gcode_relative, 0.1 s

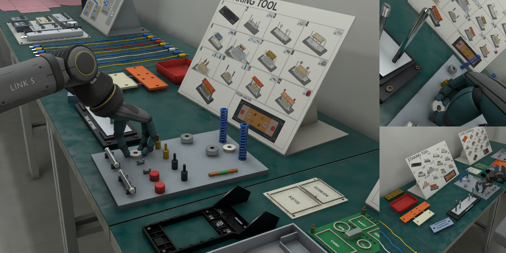R 434 -132 22, 0 0 -100, 100 0 0, 18, tips 12 23 104, 18 52 105, 3 54 105. Base. Camera 176 -867 434, 41 81 -42, 89 -45 1

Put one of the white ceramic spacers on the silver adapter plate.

G91 G1 X0.0 Y2.0 Z13.8 A0.0 B0.0 C0.0 S2.6
